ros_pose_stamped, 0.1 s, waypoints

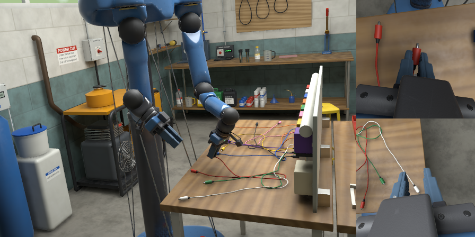R 392 -388 252, 65 20 -73, 30 -95 0, 28. L 326 -54 68, -49 3 -87, 7 100 0, 13. Base. Camera 1161 -1352 681, -59 76 -27, 80 59 -10
right_pose: {position: {x: 0.3920, y: -0.3877, z: 0.2521}, orientation: {x: -0.920, y: -0.141, z: -0.362, w: 0.055}}
right_gripper: {position: 0.0285}
left_pose: {position: {x: 0.3259, y: -0.0537, z: 0.0680}, orientation: {x: -0.036, y: -0.966, z: -0.008, w: 0.255}}
left_gripper: {position: 0.0133}
base: {forward: 0.0000, left: 0.0000, turn_left: 0.000}

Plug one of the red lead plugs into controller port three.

right_pose: {position: {x: 0.3924, y: -0.3871, z: 0.2520}, orientation: {x: -0.920, y: -0.140, z: -0.362, w: 0.055}}
left_pose: {position: {x: 0.3538, y: 0.0059, z: 0.0804}, orientation: {x: 0.224, y: -0.940, z: 0.061, w: 0.251}}
left_gripper: {position: 0.0002}
base: {forward: 0.0005, left: 0.0003, turn_left: -0.001}
